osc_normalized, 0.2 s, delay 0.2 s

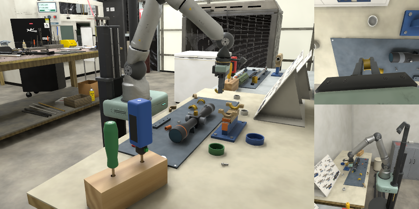R 464 91 91, -2 1 -100, 10 -99 -1, 21. Base. Camera 791 -1048 378, -49 82 -30, 86 51 -2

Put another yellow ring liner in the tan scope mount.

[0.134, -0.318, 0.064, -0.008, -0.002, -0.028, 1.00, 0.000, 0.000, 0.000]
